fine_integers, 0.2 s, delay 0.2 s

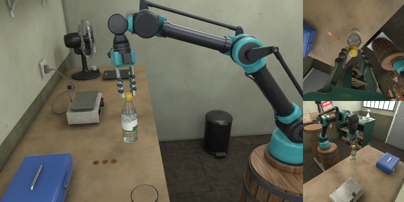R 951 -33 247, -7 16 -99, -91 -41 0, 30. Camera 925 887 656, -7 -89 -44, -100 8 -2
95078,-3309,24658,-25466,16558,2143,2996

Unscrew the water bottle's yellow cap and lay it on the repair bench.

95163,-3257,25843,-25446,16567,2136,0
